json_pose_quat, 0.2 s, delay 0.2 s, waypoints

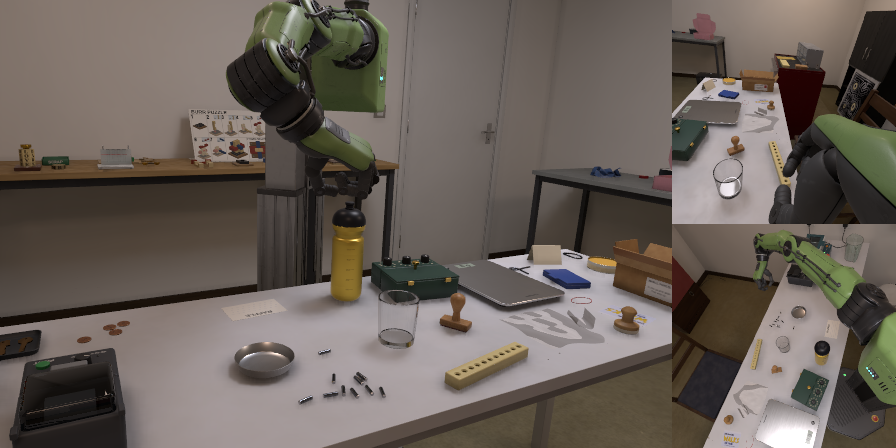R 210 -644 1057, -12 42 -90, 94 35 4, 3, tips 18 33 107, 18 60 108, 6 43 74, -10 40 66. Base. Camera 403 -1352 1196, -27 93 -24, 96 28 4
{"arm": {"position": [0.210, -0.644, 1.057], "rotation": [0.172, -0.551, -0.804, -0.141], "gripper": 0.003, "thumb": [0.018, 0.033, 0.107], "index": [0.018, 0.060, 0.108], "middle": [0.006, 0.043, 0.074], "ring": [-0.010, 0.040, 0.066]}, "base": [0.000, 0.000, 0.000]}

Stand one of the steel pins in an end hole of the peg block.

{"arm": {"position": [0.210, -0.645, 1.023], "rotation": [0.170, -0.552, -0.804, -0.143], "gripper": 0.004, "thumb": [0.017, 0.033, 0.106], "ring": [-0.010, 0.040, 0.067]}}
